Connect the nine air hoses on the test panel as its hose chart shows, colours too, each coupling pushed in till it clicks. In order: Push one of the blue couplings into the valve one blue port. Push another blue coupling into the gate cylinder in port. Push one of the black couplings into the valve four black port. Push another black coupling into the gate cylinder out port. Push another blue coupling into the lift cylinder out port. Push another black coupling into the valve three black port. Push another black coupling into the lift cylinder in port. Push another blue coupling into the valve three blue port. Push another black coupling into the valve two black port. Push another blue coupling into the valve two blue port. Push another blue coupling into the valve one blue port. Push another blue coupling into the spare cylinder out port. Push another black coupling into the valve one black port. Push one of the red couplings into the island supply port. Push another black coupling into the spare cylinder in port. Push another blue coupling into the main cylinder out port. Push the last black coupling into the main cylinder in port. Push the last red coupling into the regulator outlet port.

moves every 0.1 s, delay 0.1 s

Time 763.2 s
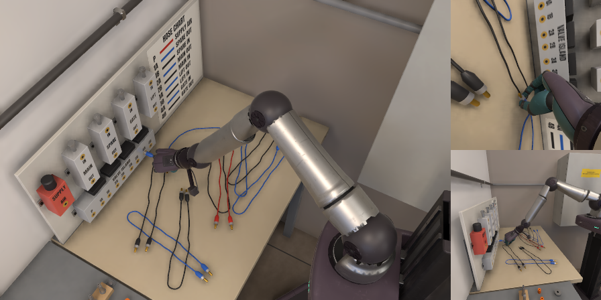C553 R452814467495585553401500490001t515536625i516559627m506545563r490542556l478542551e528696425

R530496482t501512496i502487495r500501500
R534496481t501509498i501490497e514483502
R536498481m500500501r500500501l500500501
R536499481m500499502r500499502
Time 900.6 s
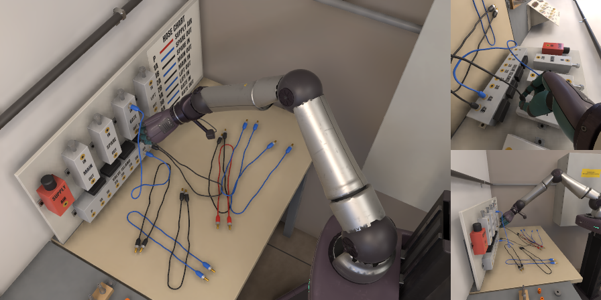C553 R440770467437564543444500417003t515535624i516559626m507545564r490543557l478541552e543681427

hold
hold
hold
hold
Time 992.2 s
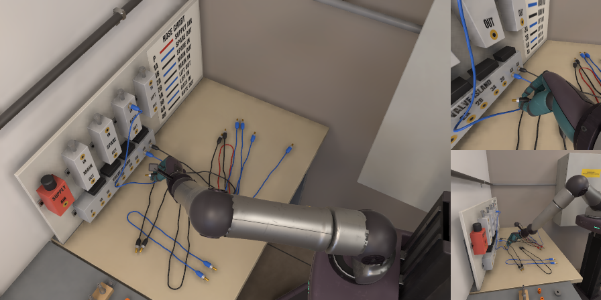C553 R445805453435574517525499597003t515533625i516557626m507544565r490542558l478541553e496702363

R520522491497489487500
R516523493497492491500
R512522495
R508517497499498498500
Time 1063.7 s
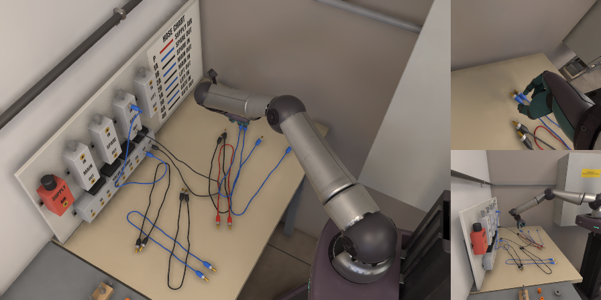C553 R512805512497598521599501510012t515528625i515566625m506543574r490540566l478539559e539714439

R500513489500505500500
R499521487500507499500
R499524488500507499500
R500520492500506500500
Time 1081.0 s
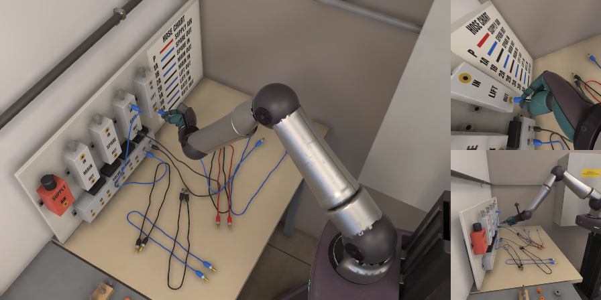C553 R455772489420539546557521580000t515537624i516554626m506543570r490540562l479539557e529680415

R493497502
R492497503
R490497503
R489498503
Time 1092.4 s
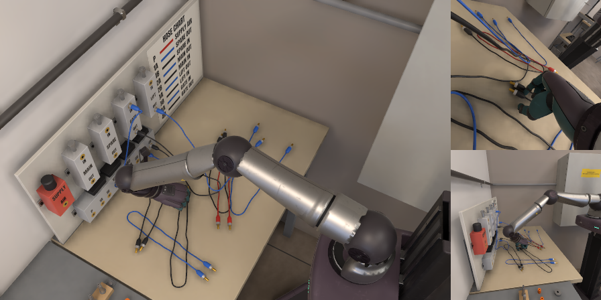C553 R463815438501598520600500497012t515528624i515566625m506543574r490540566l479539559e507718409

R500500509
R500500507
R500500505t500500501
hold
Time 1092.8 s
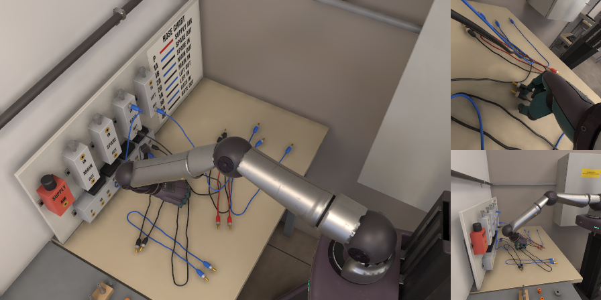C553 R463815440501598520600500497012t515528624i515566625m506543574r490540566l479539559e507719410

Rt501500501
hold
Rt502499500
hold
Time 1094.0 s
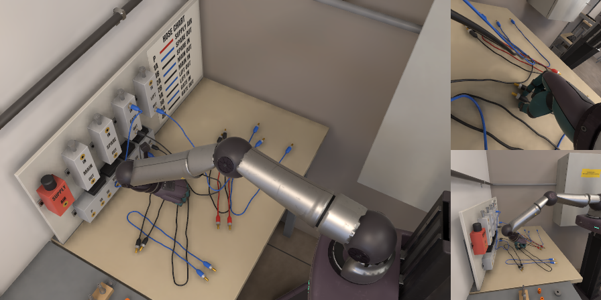C553 R463815441501598521600500497006t515532624i516562625m506543574r490540566l479539559e507720410

R506501502500501500500t500505500i500495500
R506501501t501502500
R505501500t501506498i501496498
R504502499501500500500t502511496i502493497m500500497r500501498l500500498
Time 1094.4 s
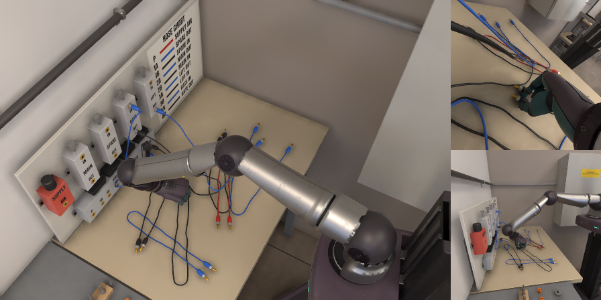C553 R464814442501598521600500496004t514532625i516558626m506543574r490540566l479539559e508719411

R503501498506501499500t502514495i502490496r500500497
R502501497513501499500m500500497l501500497
R502501496519502499500t501511497m500500497r500500497
R501501495523502498500m500500497r500500497l501501498
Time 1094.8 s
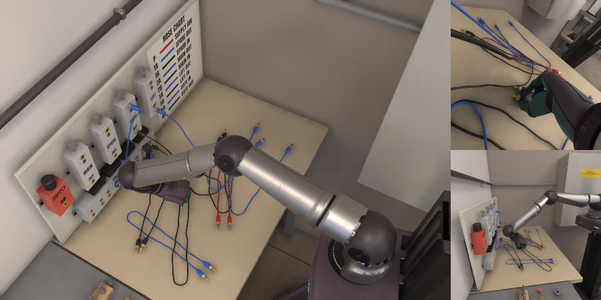C553 R464815442501596528600500495001t515535624i516558625m506543571r491540563l479539557e507718410

R501501495524503498500m500500497l500500498
R501502495525503498500m500500497r500500497l500500498
R501503496525503498500
R501503496525502498500t502511497m500500497r499500497l500501498
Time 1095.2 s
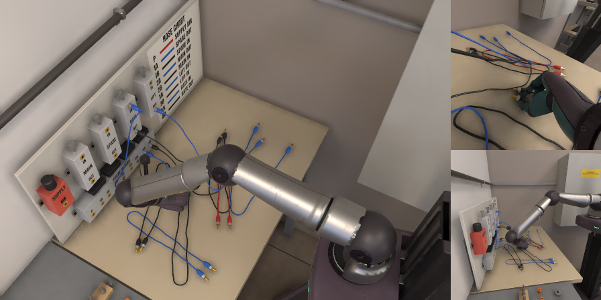C553 R464815442504586551600500492001t514535624i516558625m507544567r491540560l479539554e504719404

R500504497525502497500
R500503496524502497500m500500497r500501498l500501498
R500495498518499498500
R499485501510495499500
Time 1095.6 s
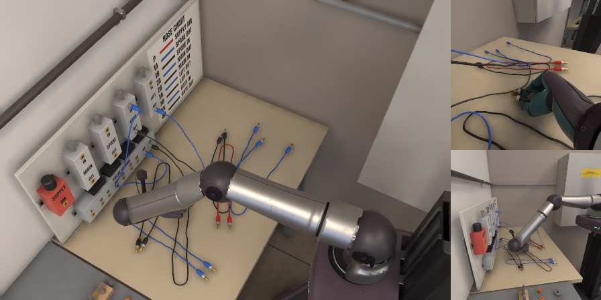C553 R464815441507570571599500490001t515535624i516558625m507544564r490540557l479541552e500724396

R497477504503489500500m500501499r499501499l500501499
R494474507499483500500t502510497i501492497
R492477508496478500500t501506499i500495499r499502499e505457498
R491481509495475500500t501505499i500496499m500500501r500501501l500500501
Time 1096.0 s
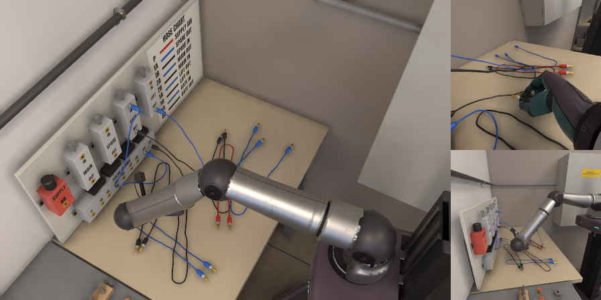C553 R462809443499567574600500502002t515535624i516558625m507544563r490541556l478542551e499719394

R490485510495474499500m500500503r500500502l501499502
R489488511495474499500
R489491513496475499500r500500502
R488492514496475499500
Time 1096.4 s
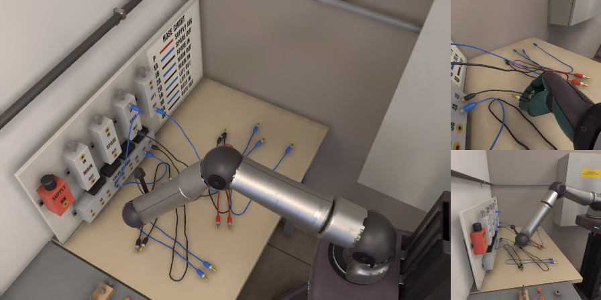C553 R458804445480571568596500529003t515534625i516559625m507544565r490542558l479541553e501707394

R488494514496474498500
R487494514496474498500
R486495515496474497500
R485496517496474497500
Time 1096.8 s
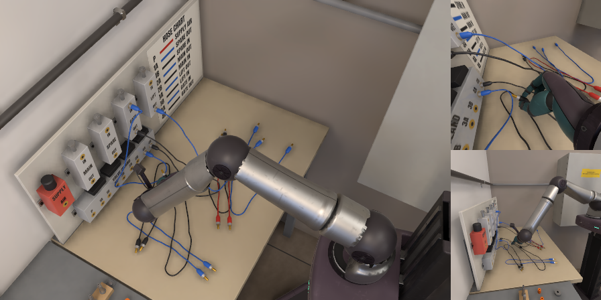C553 R453803449464574557585500553003t515534625i516559625m507544566r490542559l479541553e504700395

R483497518496474497500
R481497519496474497500m500500501l500500501
R479498520497476497500
R478498520497478497500t501507498i501493498
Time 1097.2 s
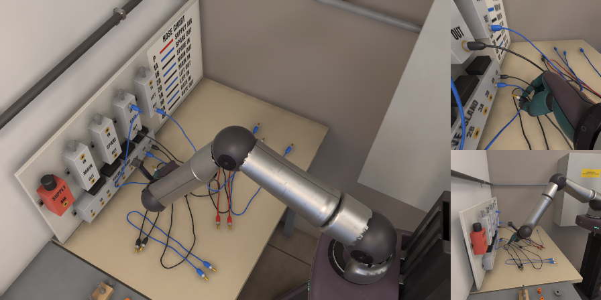C553 R447802454454578542567500574003t515534625i516559625m507544566r490542559l479541554e507696399

R477498520498482498500t501508497m500500499r500500499l500500499
R479499517499487499500t501509497i501491497m500500498r500501498l500501498
R485499512t501508498i501492498m500500497r500501497
R491499506500496500500t501504499i501495499m500500499r500500499
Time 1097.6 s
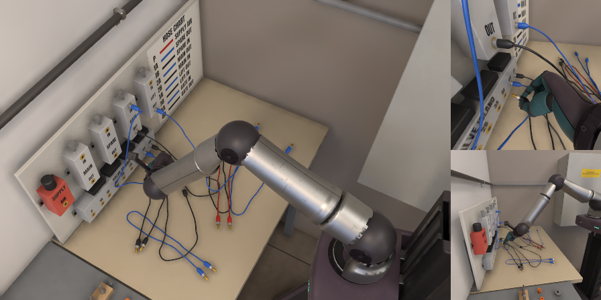C553 R440802460449580532552500585002t515535624i516559625m507544565r490542558l478541552e509696402

Rm500500501l501499501
Rt500505498r500499502
Rm500500502
hold
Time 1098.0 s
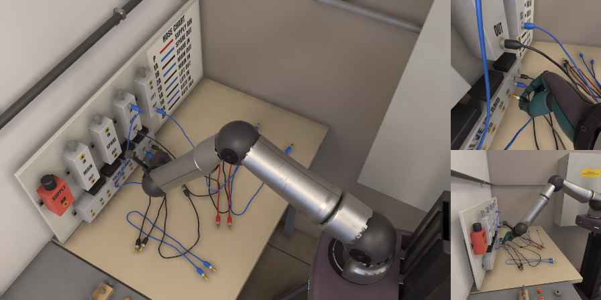C553 R438802461448580530550500586003t515534624i516559626m507544565r490542558l479541553e509697403

hold
hold
hold
hold
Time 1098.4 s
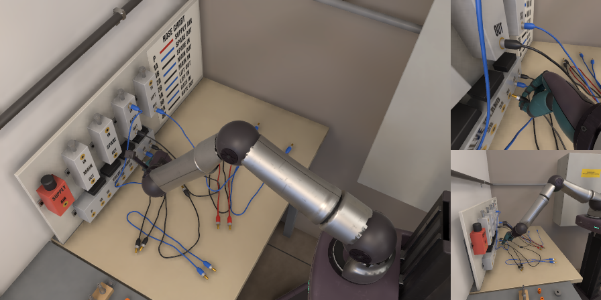C553 R438802461448580530550500586003t515534624i516559626m507544566r490542559l479540553e509697403

hold
hold
hold
hold
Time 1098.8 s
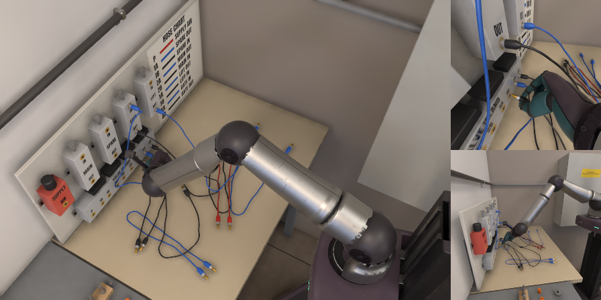C553 R438802461448580531550500586003t515534624i516559626m507544566r490542559l479540553e509697403

hold
hold
hold
hold
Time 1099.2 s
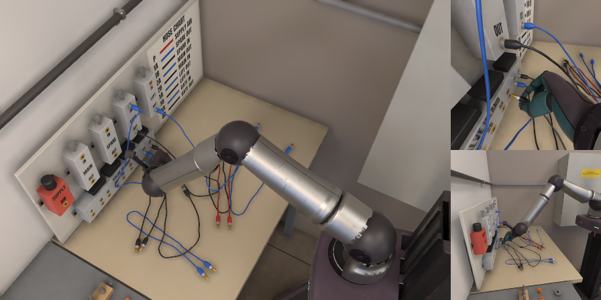C553 R438802461448580531550500586003t515534624i516559626m507544566r490542559l479540553e509697403

hold
hold
hold
hold
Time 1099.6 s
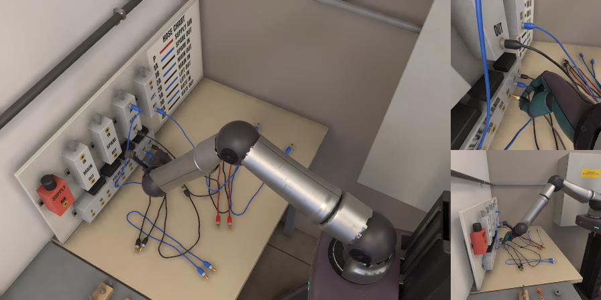C553 R438802461448580531550500586003t515534624i516559626m507544566r490542559l479540553e509697403

hold
R499501501497500495500
R497502502494500490500t500506499i501493498
R495502503494500489500i501492497m500500499r500500499
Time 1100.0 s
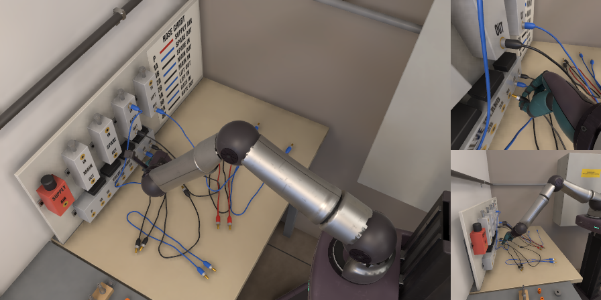C553 R438802461450581530550500586003t515534624i516559626m507544566r490542559l479540553e509697403

R496501504t500507498r500501499l500501499
Rt500508498m500500498
R499499501t500509498r500501499
hold
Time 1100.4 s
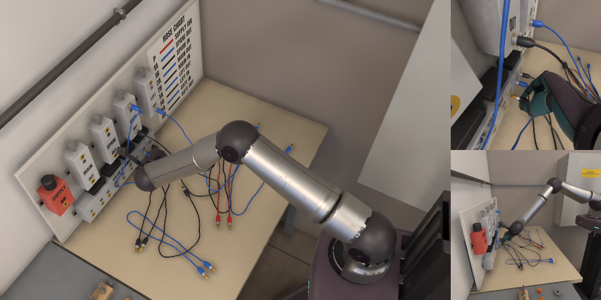C553 R437803462457586526550499586003t514533624i516557625m507545565r490542558l478541552e509700406

R500499500
hold
hold
hold
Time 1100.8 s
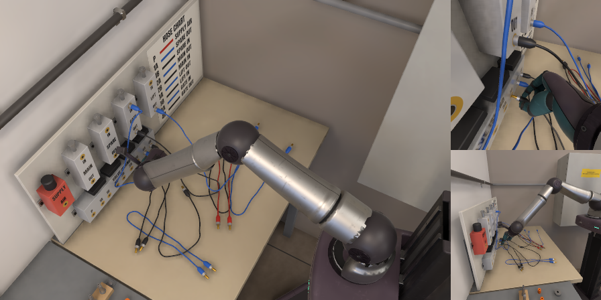C553 R436803462457586526550499586002t514534625i516558625m507544564r490543558l478541552e509700406

hold
hold
hold
hold
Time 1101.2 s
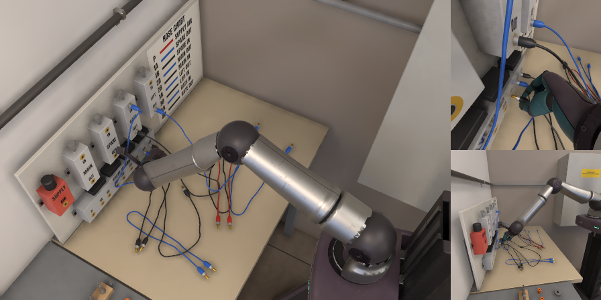C553 R436803462457586526550499586002t514534625i516558625m507544564r490543558l478541552e509700406

hold
R502499499
Rt502509497
R502498499500501500500
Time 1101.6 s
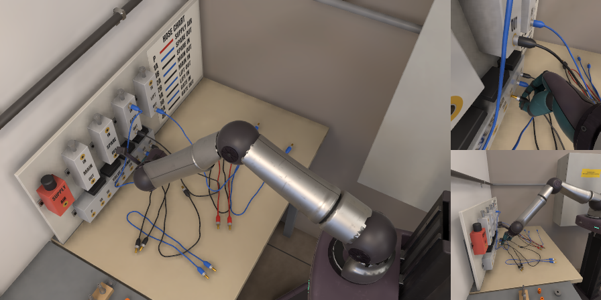C553 R437803462457586526550499586002t514534625i516558625m507544564r490543558l478541552e509700406

R501497499499502500500
R500497500
hold
R500498501500501500500
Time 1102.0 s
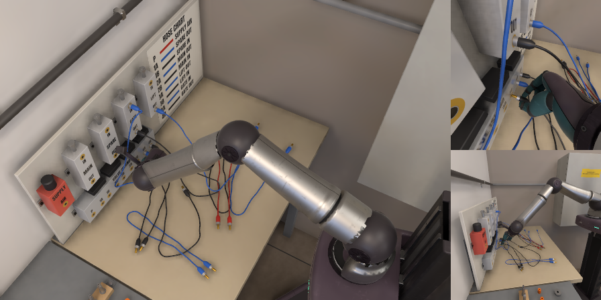C553 R437803461457587526552500586002t514534624i516558625m507544564r490543558l478541552e510700406

R500499500
hold
hold
R501499500
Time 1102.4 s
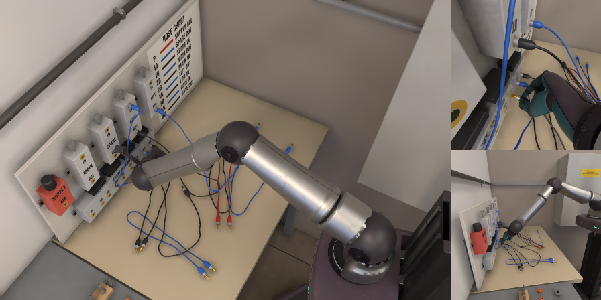C553 R436803462457587526552500585002t514534624i516558625m507544564r490543558l478541552e509700406

hold
hold
hold
hold
hold
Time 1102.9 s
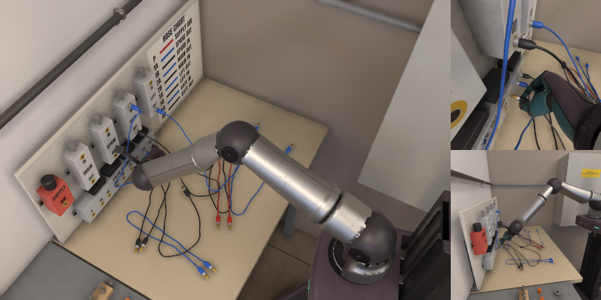C553 R436803462457587526552500585002t514534624i516558625m507544564r490543558l478541552e509700406

R500499499
R500498499
R499498500
hold
R499498500
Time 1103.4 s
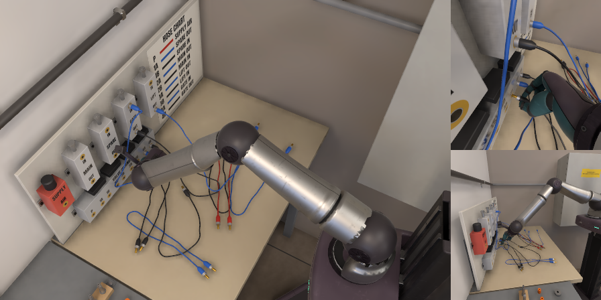C553 R436802462458587526552500585002t514534624i516558625m507544564r490543558l478541552e509700406

R500497500i501492498
R500497500501500502500t502510497i501490497m500500499r500500499l500500499
R501496499502500504500t503512496i502488496
R501496499504500506500t503513496i503487495
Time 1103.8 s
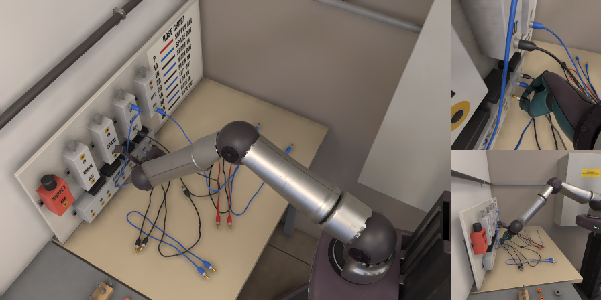C553 R436802462457586527552500585002t514535624i516558625m507545564r490543557l478541552e509700406

R501496499504500507500t503515495i503485494r499501499
Rt503516495i503484494m500501499
hold
hold
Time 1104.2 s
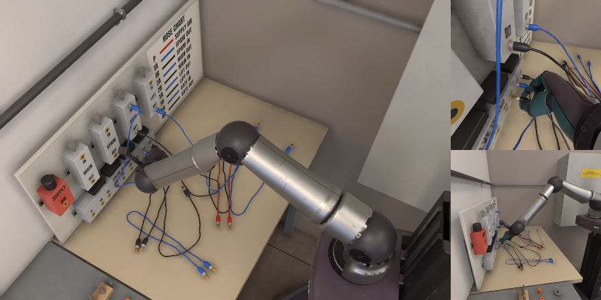C553 R436801461452583530553500585001t514535624i517558625m507545563r490543556l478541551e509699405

hold
hold
hold
hold
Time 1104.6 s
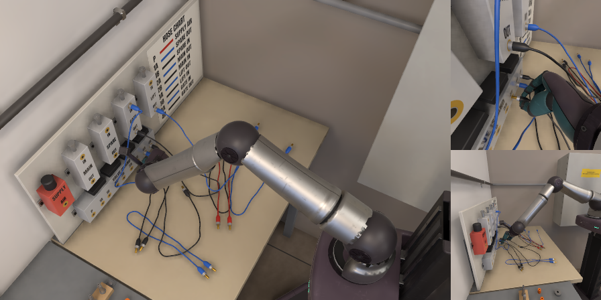C553 R436801461452582530553500585001t514536624i517558625m507546563r489543556l478541551e509698404

R498499502
R496499502t505517494i502483493
R495499503501502501500i502482493
R494499502501505501500
R493499501501507501500t507517494
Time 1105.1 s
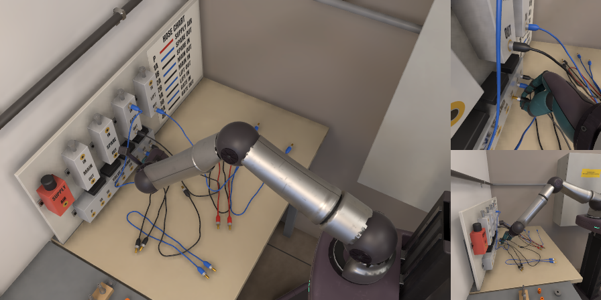C553 R436801462452582530553500585001t512536624i517557625m507546563r489543556l478541551e509699405

R493498501500507501500
R493499501
R493498502
hold
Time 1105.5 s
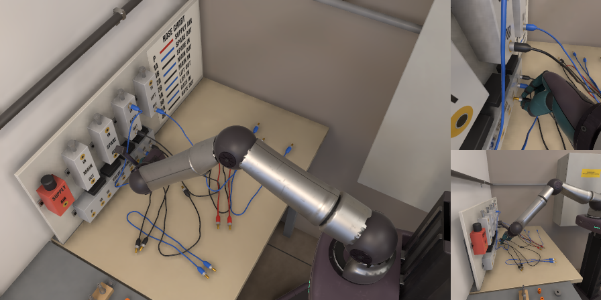C553 R435801462454582534559500581000t514541622i518553624m507545563r489543556l478541551e508702404

Rt502512495
hold
Rt500499502i499502502m499498512r501497510l501498508
hold
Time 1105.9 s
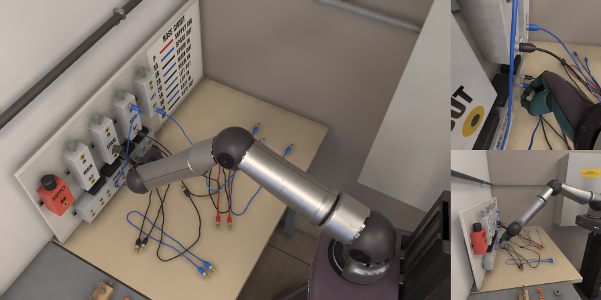C553 R433801463454582534559500581000t514542622i518551624m507545563r490543556l478541551e507703404

Rt501500502i499500502
Rt501501500i500498500
Rt501503498i500496498m500501500
Rt501500499i500500499m500500499
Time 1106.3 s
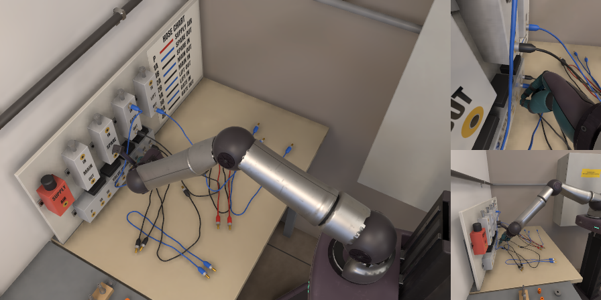C553 R433801463454582534559500581000t515540624i517553626m506543574r490540566l479539559e507703404

Rt501494500i499507500
Rt500490501i498510501m500499500
Rm500500501
Ri499505500
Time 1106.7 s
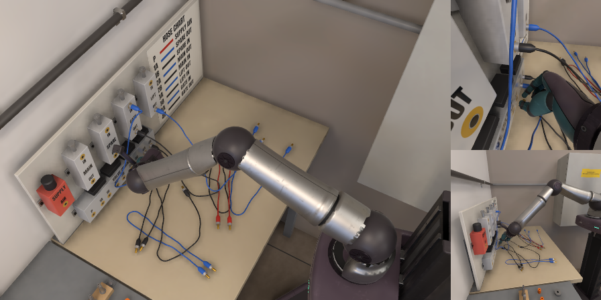C553 R433801463454582534559500581003t515533624i516560626m506543574r490540566l479539559e507703404

hold
hold
Ri500501500
hold
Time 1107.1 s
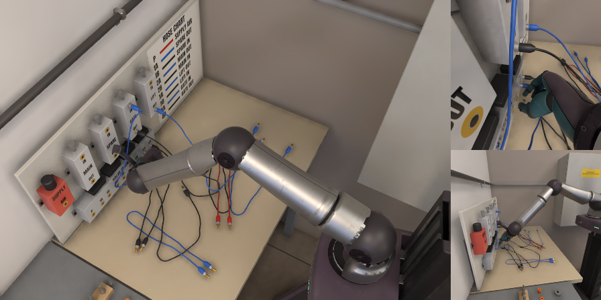C553 R433801463454582534559500581008t515530625i515562625m506544575r490540566l479539559e507703404

hold
hold
hold
hold
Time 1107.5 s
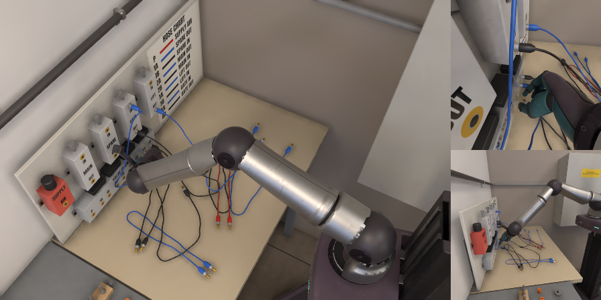C553 R433801463454582534559500581008t515530625i515562625m506544575r490540566l479539559e507703404

R502500499501500502500
R506501498502501509500
R509503496505501516500
R513505495506502522500
